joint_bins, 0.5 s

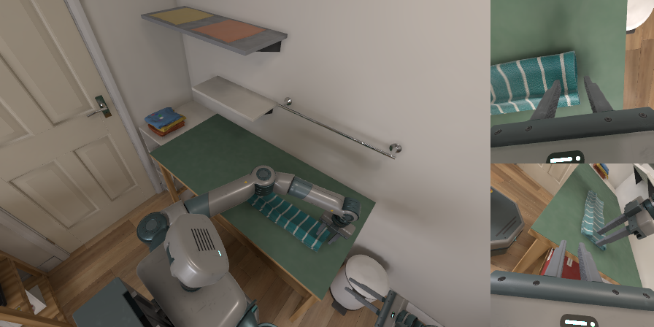R joints 92 92 -103 109 -30 60 -121, 456 -377 75, 16 87 -47, 85 12 51, 26. L joints 96 -16 -94 60 -83 92 -105, 591 -209 38, 0 8 -100, -1 -100 -8, 51. Torso joints 536. Base. Camera 7 -215 995, 52 44 -73, 66 -75 2

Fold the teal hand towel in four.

128 128 128 128 128 128 128 52 123 128 125 128 125 124 128 102 128 128 128 128
